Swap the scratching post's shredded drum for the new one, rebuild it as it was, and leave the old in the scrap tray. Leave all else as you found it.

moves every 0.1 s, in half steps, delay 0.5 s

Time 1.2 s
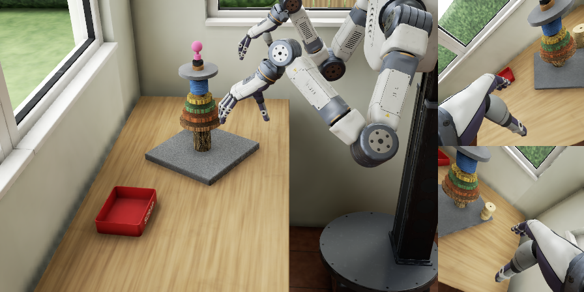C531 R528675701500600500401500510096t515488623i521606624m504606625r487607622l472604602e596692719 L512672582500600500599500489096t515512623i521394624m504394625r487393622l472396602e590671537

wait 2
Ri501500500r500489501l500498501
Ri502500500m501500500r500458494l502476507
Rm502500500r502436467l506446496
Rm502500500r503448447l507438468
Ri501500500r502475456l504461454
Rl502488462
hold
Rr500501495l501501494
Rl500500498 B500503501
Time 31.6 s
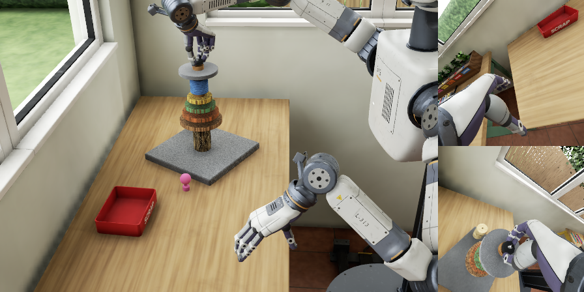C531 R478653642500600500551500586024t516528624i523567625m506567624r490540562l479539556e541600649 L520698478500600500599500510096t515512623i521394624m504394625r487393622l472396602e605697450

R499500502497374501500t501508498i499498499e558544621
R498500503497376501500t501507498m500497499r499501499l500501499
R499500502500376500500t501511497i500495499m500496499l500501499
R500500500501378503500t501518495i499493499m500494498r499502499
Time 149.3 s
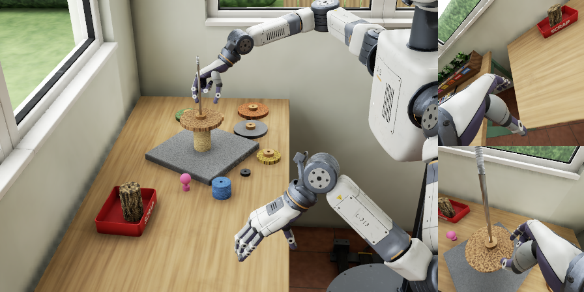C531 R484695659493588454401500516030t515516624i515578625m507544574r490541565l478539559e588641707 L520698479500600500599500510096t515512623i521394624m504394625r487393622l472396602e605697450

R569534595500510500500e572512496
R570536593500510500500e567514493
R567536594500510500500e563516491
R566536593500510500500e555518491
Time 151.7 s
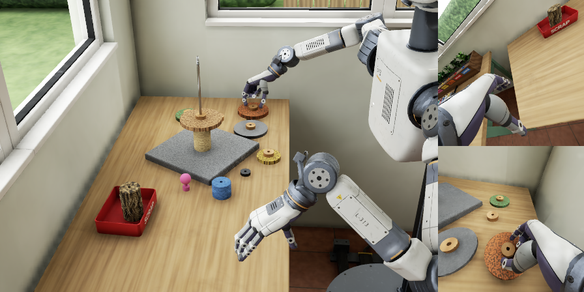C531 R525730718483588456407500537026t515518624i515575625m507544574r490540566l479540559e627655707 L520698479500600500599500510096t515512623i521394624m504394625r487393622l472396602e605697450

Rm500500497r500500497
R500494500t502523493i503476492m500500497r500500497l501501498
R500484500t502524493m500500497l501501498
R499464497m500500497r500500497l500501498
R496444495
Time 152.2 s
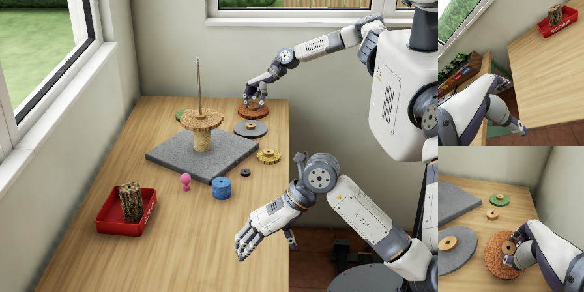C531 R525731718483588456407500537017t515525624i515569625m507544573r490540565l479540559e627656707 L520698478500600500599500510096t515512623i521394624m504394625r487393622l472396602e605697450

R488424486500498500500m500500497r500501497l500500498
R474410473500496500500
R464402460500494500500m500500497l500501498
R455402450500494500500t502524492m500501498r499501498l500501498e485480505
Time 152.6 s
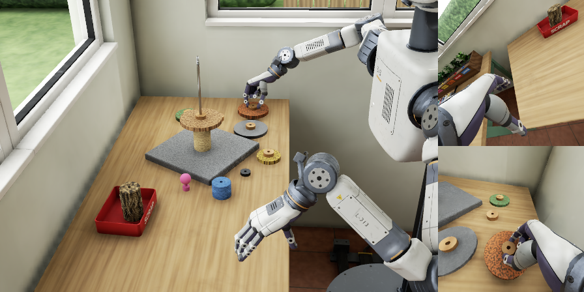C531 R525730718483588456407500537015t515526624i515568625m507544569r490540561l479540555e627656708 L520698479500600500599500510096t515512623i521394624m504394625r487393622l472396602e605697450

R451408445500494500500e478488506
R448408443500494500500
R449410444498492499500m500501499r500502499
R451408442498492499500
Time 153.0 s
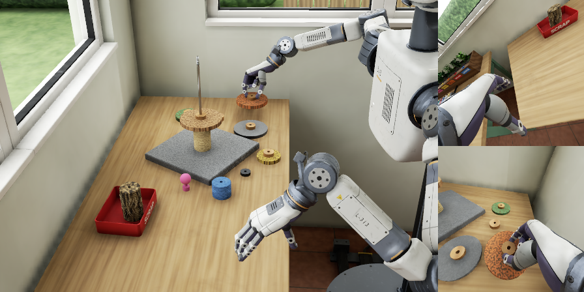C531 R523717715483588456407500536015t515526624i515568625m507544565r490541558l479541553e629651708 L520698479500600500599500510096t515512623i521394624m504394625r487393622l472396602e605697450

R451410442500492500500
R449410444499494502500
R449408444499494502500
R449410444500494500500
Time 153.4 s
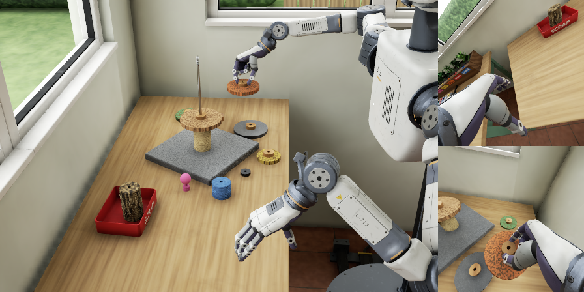C531 R514699705485589456405500532015t516526624i515568625m507545563r490541556l478542551e625647709 L520698479500600500599500510096t515512623i521394624m504394625r487393622l472396602e605697450

R451408442500492500500
R451412442500494500500
R452412441500494500500
R452412436500494500500
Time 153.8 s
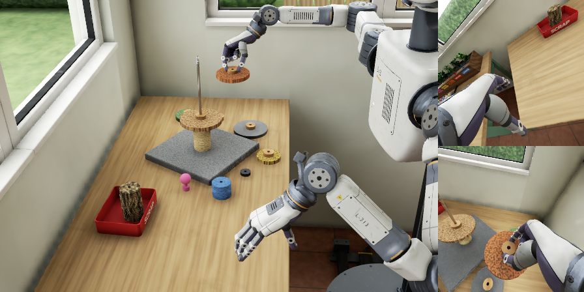C531 R504681694487588455404500528016t516526624i515568625m507545563r490543556l478542551e616645710 L520698479500600500599500510096t515512623i521394624m504394625r487393622l472396602e605697450

R454418433500494500500
R456422425500494500500e428468480
R460432415500492500500
R467442403500492500500
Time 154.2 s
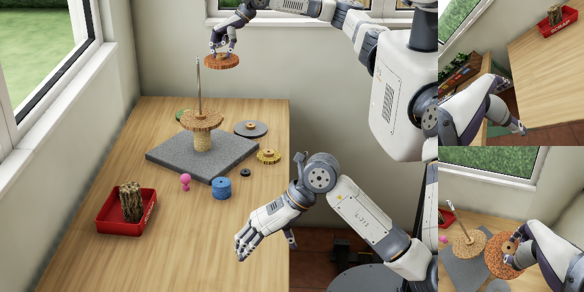C531 R495663683489588454403500524016t516526624i515568625m507545563r490543556l478542551e603642710 L520698479500600500599500510096t515512623i521394624m504394625r487393622l472396602e605697450

R473464400500492500500
R479484403499494502500
R481502423499496502500
R482512448
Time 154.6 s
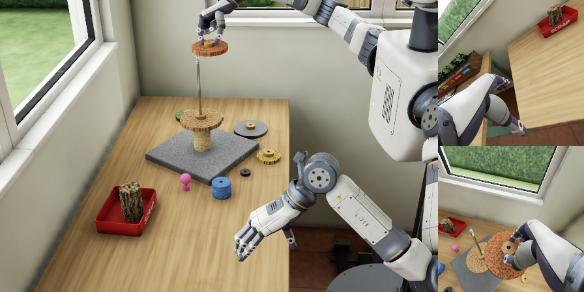C531 R486647670491588454402500520016t516526624i515568625m507545563r490543556l478542551e588638707 L520698479500600500599500510096t515512623i521394624m504394625r487393622l472396602e605697450

R487512471500498500500
hold
hold
hold
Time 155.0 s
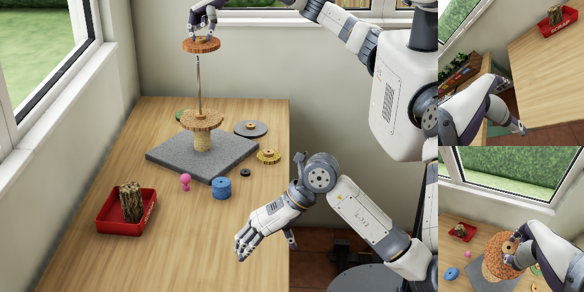C531 R480639651493588454401500515016t516526624i515568625m507545563r490543556l478542551e576632702 L520698478500600500599500510096t515512623i521394624m504394625r487393622l472396602e605697450

hold
hold
R500506500
R501510498
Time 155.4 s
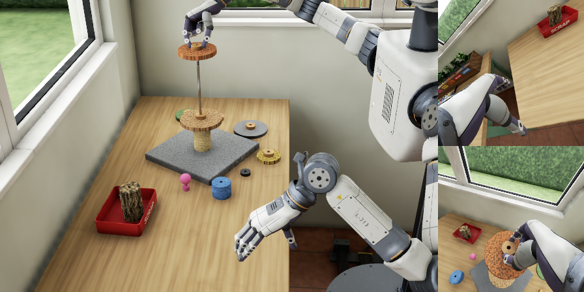C531 R478641643494588454401500513016t516526624i515568625m507545563r490543556l478542551e572632700 L520698479500600500599500510096t515512623i521394624m504394625r487393622l472396602e605697450

R503512499
R502508501
R500510500
R500510500
R500510500
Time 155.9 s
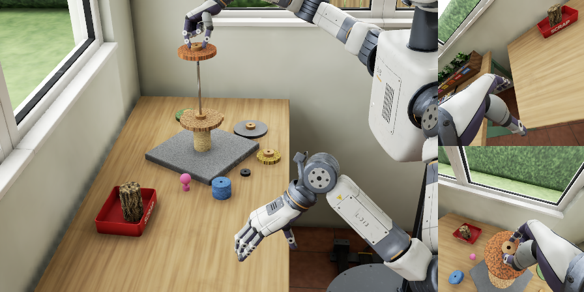C531 R478641643494588454401500513016t516526624i515568625m507545563r490543556l478542551e572632700 L520698478500600500599500510096t515512623i521394624m504394625r487393622l472396602e605697450

R500504500
hold
hold
R500516500
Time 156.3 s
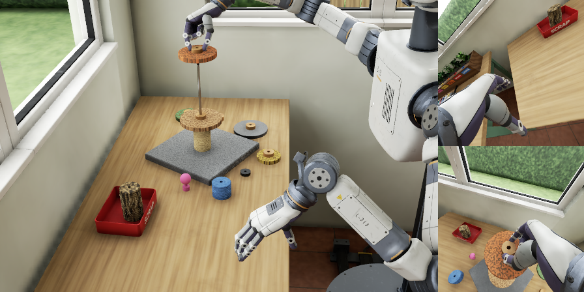C531 R478643643493588454401500513016t516526624i515568625m507545563r490543556l478542551e573632700 L520698479500600500599500510096t515512623i521394624m504394625r487393622l472396602e605697450

R500534500
R500554500t501524492e510510506
R500562500e512512507
R500578500e516512508
R500590500
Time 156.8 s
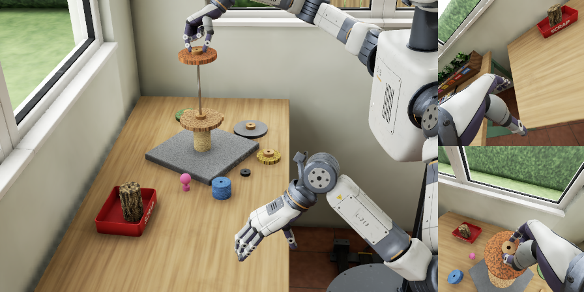C531 R478644643493588454401500513016t516526624i515568625m507545563r490543556l478542551e573633701 L520698479500600500599500510096t515512623i521394624m504394625r487393622l472396602e605697450

R500598500
R499600502
R500600500
R500598500
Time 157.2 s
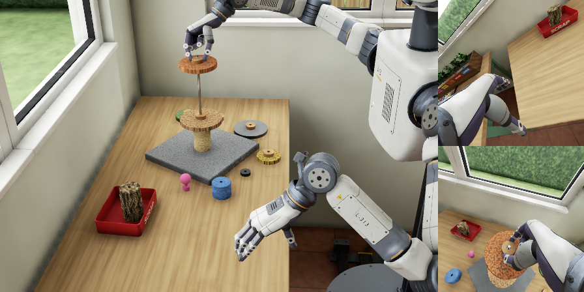C531 R478653643494588454401500513016t515526624i515568625m507545563r490543556l478542551e575635702 L520698479500600500599500510096t515512623i521394624m504394625r487393622l472396602e605697450

R500586500
R502574501t501518495i503482495
R502552501t500506499i501494499
R502534501t500499500i500501500
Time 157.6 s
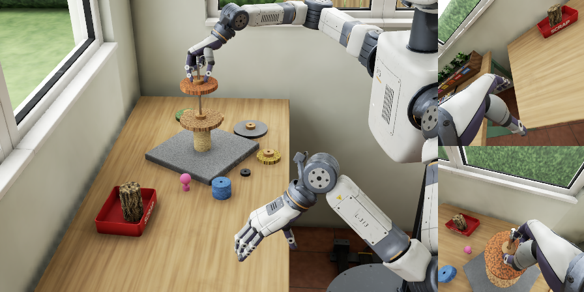C531 R478669643494588454401500513016t515526624i515568625m507545563r490543556l478542551e578639703 L520698479500600500599500510096t515512623i521394624m504394625r487393622l472396602e605698450

R500516500t500497500i500503500
Rt500495500i500505500
Rt500490500i500509500m500499505r500498504l500498504
Rt500492500i500506500m500498507l500499503
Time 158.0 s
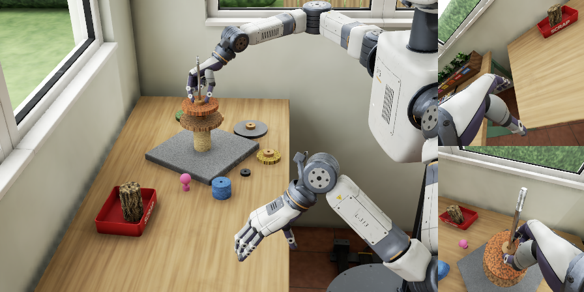C531 R478687643494588454401500513016t515526624i515568625m507545563r490543556l478542551e578642703 L520698479500600500599500510096t515512623i521394624m504394625r487393622l472396602e605698450

Rt500496500m500499508r500498507l501498506
Rm499499507
R500492504r500500504l500500503
R500478512r500500502l500500502
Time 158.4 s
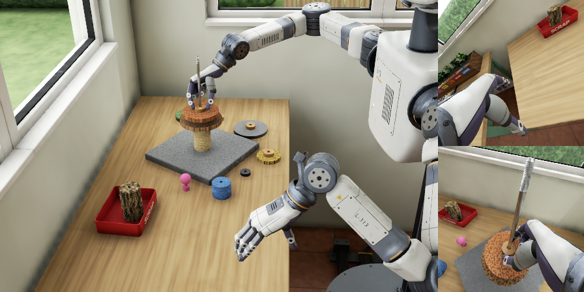C531 R478693643493588453401500513021t515523624i515572625m507545563r490543556l478542551e578643703 L520698479500600500599500510096t515512623i521394624m504394625r487393622l472396602e605698450

R503468534m500500501r500500502l500500502
R505470561500502500500r500500502
R500488589500506500500
R489514601500512500500e523498509
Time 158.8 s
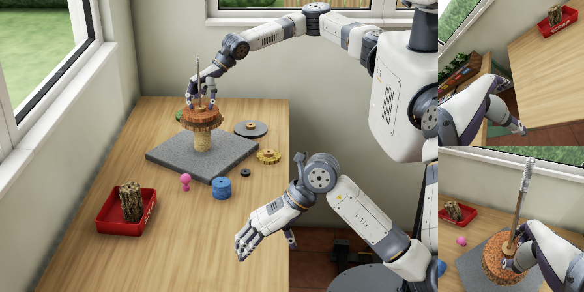C531 R478693643494588454401500513030t515516624i515578625m507544570r490541561l478540556e578643703 L520698479500600500599500510096t515512623i521394624m504394625r487393622l472396602e605698450

R480540604500516500500e511500504
R474550601500520500500
R473554600500520500500
R472552597500520500500
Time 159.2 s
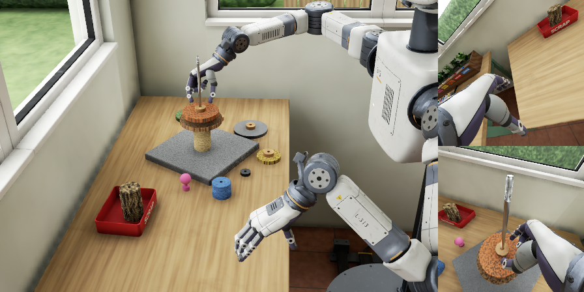C531 R478688649493588454401500514029t515516624i515578625m506543574r490541565l478539559e581643705 L520698478500600500599500510096t515512623i521394624m504394625r487393622l472396602e605698450

R472554597500520500500
R473554600500520500500
R472554602502520501500
R473554600502518501500
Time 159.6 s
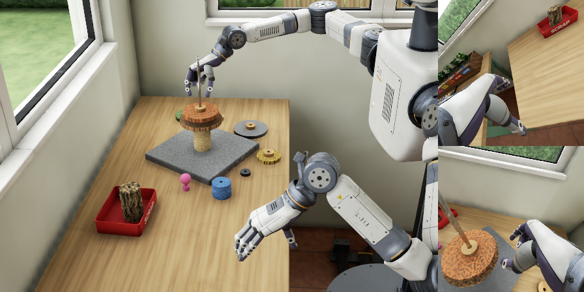C531 R475694669489588454403500523029t515516624i515578625m506543574r490541566l478539559e584643706 L520698478500600500599500510096t515512623i521394624m504394625r487393622l472396602e605697450

R473556591502518501500
R478560580500518500500e461524479
R484554558500514500500e467522481
R489544533
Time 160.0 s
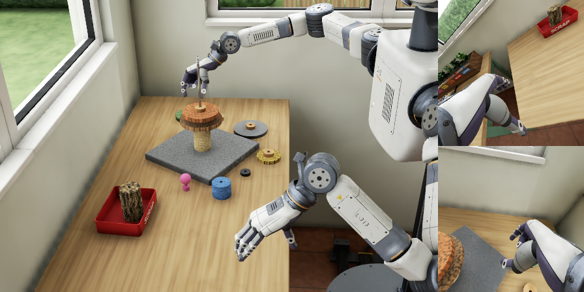C531 R469704688483588456407500536029t515516624i515578625m506543574r490541566l478539559e581646704 L520698479500600500599500510096t515512623i521394624m504394625r487393622l472396602e605697450

R496530514
hold
hold
R500500500
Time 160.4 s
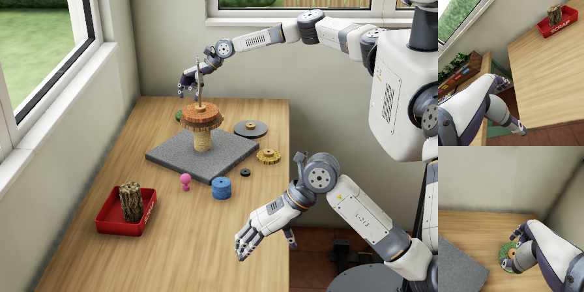C531 R464715706478588458412500547029t515516624i515578625m506543574r490541566l478539559e574650701 L520698479500600500599500510096t515512623i521394624m504394625r487393622l472396602e605697450

hold
hold
R500520500
R500538500
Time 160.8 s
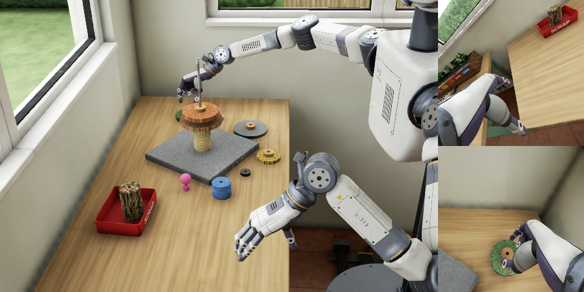C531 R462722711477588459413500549029t515516624i515578625m506543574r490541566l478539559e570654699 L520698479500600500599500510096t515512623i521394624m504394625r487393622l472396602e605697450

R500550500
R498546499t500506500i500495500
R500532500t500512500i500488500
R498514499
Rt501505499i501495499
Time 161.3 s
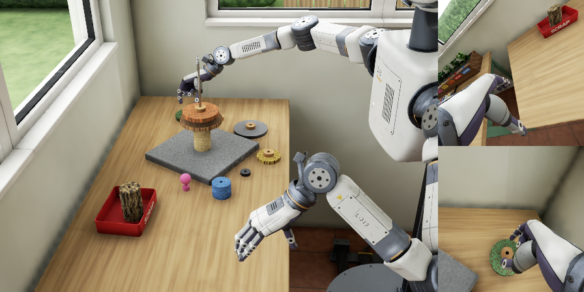C531 R462724711477588459413500549029t515516624i515578625m506543574r490541566l478539559e570654699 L520698478500600500599500510096t515512623i521394624m504394625r487393622l472396602e605697450

Rt501513497i502488497m500500498r500500498l501500498
Rt502522493i503479493m500500497r500500497
Rt501516496i502484496m500500497l501500497
Rt501508498i501491498m500500497r500500497
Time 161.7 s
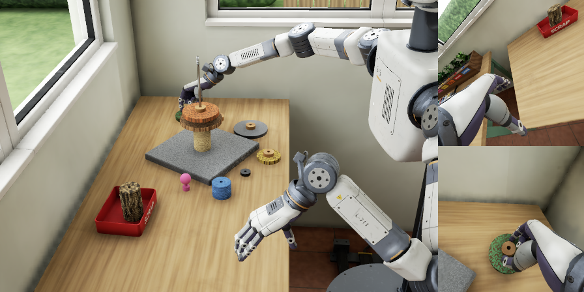C531 R462731711477588459413500549019t515523624i515571625m506543574r490541566l478539559e568659696 L520698479500600500599500510096t515512623i521394624m504394625r487393622l472396602e605697450

R500494500m500500497r500500497l501500498
R502484501m500500497l500500498
R501466498m500500497r500500497l500500498
R500444496
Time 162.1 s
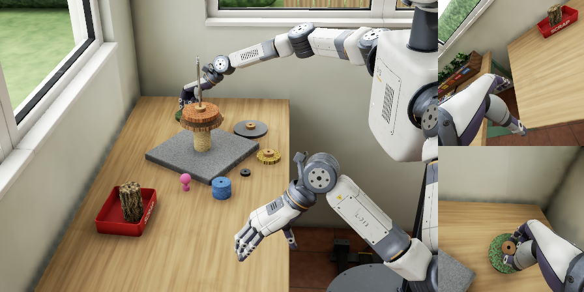C531 R462731711477588459413500549015t515526624i516569625m506543571r490541564l479539558e568660696 L520698479500600500599500510096t515512623i521394624m504394625r487393622l472396602e605697450

R500422484500498500500m500500497r500501497l500501498
R500404472500496500500e527446521
R501396456500492500500e528446519
R501398444500488500500t501512497i501489497m500501498r499501498l500501498
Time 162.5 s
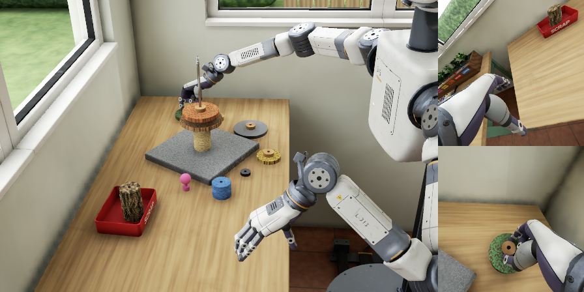C531 R462730711477588459413500549016t515525624i516569625m506543568r490540561l479539555e568659696 L520698479500600500599500510096t515512623i521394624m504394625r487393622l472396602e605697450

R502400438500488500500t502514497i502486497
R500402437500488500500t502517496i502484496
R500400437498488499500t502519495i502481495m500501499r500501499l500501499
R500402437498488499500t502521494i502479493
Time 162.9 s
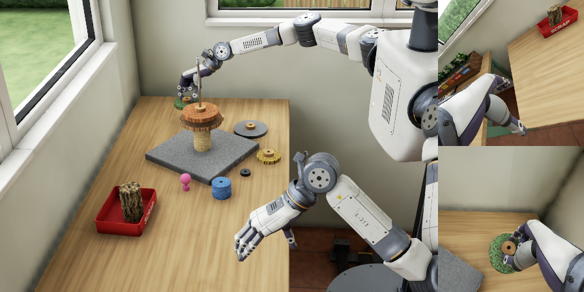C531 R462717708477588459413500548016t515525624i516569625m506543565r490541558l479540553e572651700 L520698479500600500599500510096t515512623i521394624m504394625r487393622l472396602e605697450

R500402437500488500500t503522493i503478492
R501400436500488500500t503525492i504476492r500501500
R501402436500488500500t503522494i503478494e490472494
R500402437500488500500t503520494i502481494
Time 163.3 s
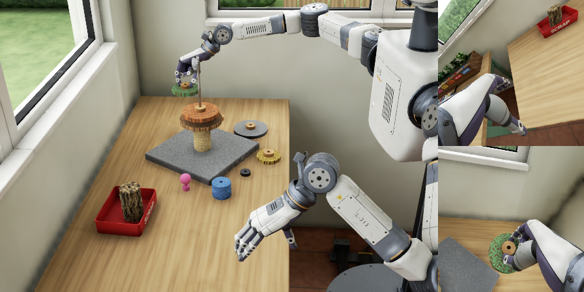C531 R463695695480588457409499541016t515526624i516569625m506544563r490542556l478541551e577644703 L520698479500600500599500510096t515512623i521394624m504394625r487393622l472396602e605697450

R501402436500488500500t502518495i501483495
R504404435498490499500t502515496i501486496
R509406431498488499500t502511498i501490498
R516408430500488500500t501511498
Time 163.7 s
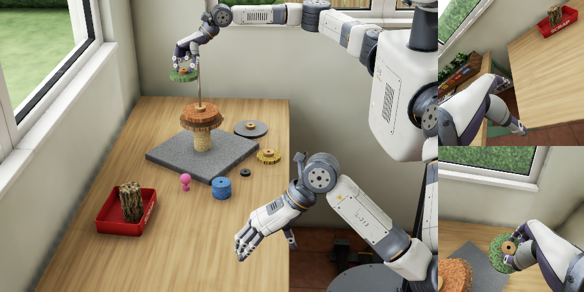C531 R463675683484588456406500534016t515526624i517568625m506545563r490543556l478542551e577640703 L520698479500600500599500510096t515512623i521394624m504394625r487393622l472396602e605697450

R526416425500488500500
R537426422500486500500i501489497
R547448421500486500500t501513496i501486496e503482499
R551476426500486500500t502516496i502483496e511488504
